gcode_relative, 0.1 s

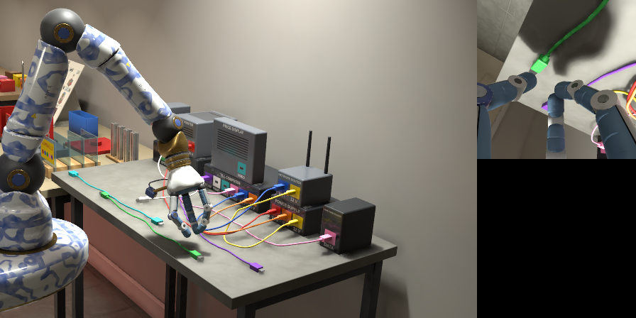R 394 -240 58, 7 -48 -87, 99 13 0, 15, tips 0 -32 146, 7 2 146, -6 3 145. Base. Camera -424 -1419 653, 59 75 -28, 80 -60 6

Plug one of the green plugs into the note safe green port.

G91 G1 X-2.0 Y-4.3 Z-6.5 A0.2 B-0.3 C-0.8 S10.8
